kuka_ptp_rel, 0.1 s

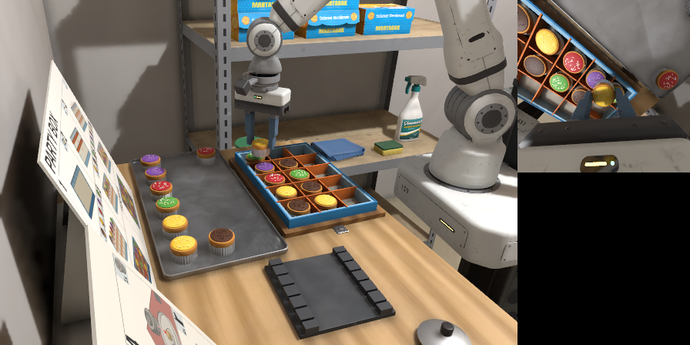R joints 16 19 114 0 47 -67, 507 -128 867, 0 0 -100, 78 -63 0, 41. Torso joints 381. Base. Camera 760 723 1250, -25 -85 -46, -96 27 2

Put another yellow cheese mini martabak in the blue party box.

PTP_REL {A1 1.95, A2 -0.66, A3 1.91, A4 0.00, A5 -1.23, A6 -1.95}
GRIP(40.5)
